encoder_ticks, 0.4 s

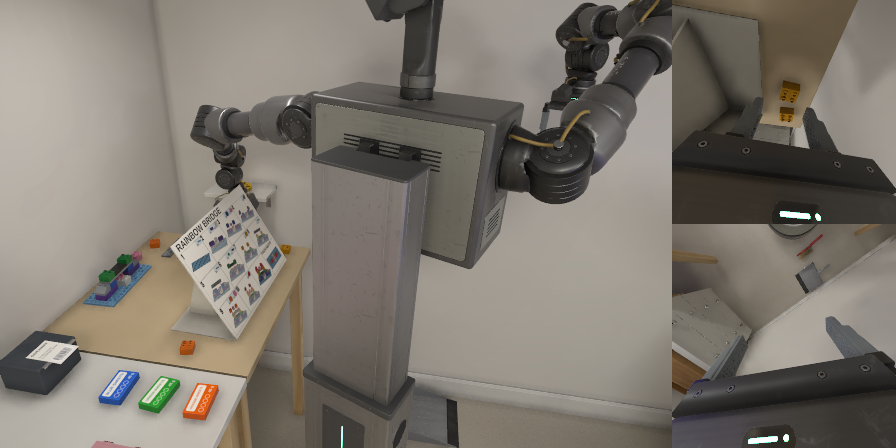R joints 130 18 -122 87 -74 38 153, 562 -205 493, 0 0 -100, 0 100 0, 110. L joints 12 80 -50 63 -53 31 -4, 284 661 78, 12 -39 -91, 96 28 0, 57. Torso joints 885. Base. Camera -767 -365 833, 75 49 -45, 56 -83 1
3524,2258,656,3041,1201,2482,3792,110,2187,2954,1478,2762,1446,2399,2008,57,885,0,0,2048

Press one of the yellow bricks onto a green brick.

3524,2259,657,3044,1201,2481,3794,110,2375,2859,1356,2639,1298,2351,1759,57,885,0,0,2048
